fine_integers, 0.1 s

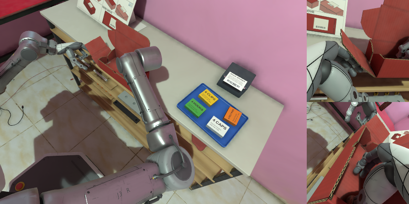R 632 14 780, 23 5 -97, -3 100 5, 47, tips 13 19 134, 25 82 135, 7 83 135, -11 43 72. L 550 209 770, 18 -73 -66, -98 -15 -11, 44, tips 14 -21 134, 25 -80 135, 7 -81 135, -11 -43 72. Base. Camera 280 -366 1372, 45 30 -84, 66 -75 9
63230,1411,77991,-319,29090,713,4736,1339,1905,13412,2542,8232,13503,678,8290,13550,-1105,4325,7181,54974,20943,76981,18591,-16864,9453,4354,1367,-2078,13422,2547,-8038,13548,664,-8067,13492,-1058,-4327,7172,0,0,0

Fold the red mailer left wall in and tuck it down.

63267,1299,77091,-294,29179,901,5106,1242,1526,13418,2571,8271,13546,674,8210,13553,-1106,4309,7207,55664,21127,79031,16472,-19510,7598,4335,1412,-2037,13389,2563,-8119,13548,661,-8066,13496,-1139,-4345,7146,0,-5,2
